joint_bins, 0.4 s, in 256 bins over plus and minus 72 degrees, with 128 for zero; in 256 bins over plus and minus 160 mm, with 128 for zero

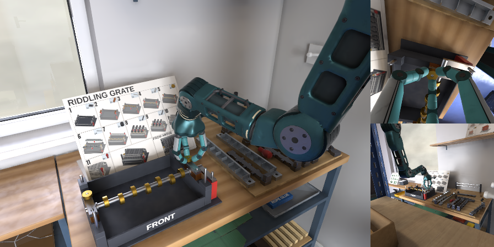R joints -35 7 91 -21 -64 -146, 427 203 108, 0 0 -100, -100 -9 0, 19, tips 0 -18 151, 15 9 152, -16 9 152. Torso joints 839. Base. Camera -205 324 562, 87 -15 -46, -18 -98 -1

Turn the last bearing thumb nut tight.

121 143 107 101 83 207 6 128 130 127 126 127 127 130 126 126 128 128 128 128
